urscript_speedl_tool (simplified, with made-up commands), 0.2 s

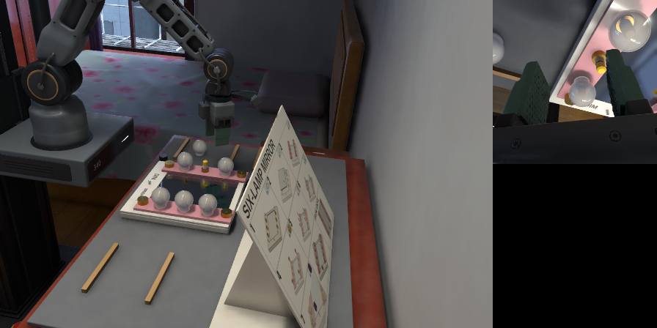R -51 477 1040, 0 100 0, 42 0 -91, 54. Base. Camera 599, 3 47 88, 100 -6 0

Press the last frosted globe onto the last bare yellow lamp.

speedl(in_tool([-0.006, -0.234, -0.002, 0.02, 0.00, -0.30]), a=5)
rq_move(107)
set_base([0.000, 0.000, 0.00])
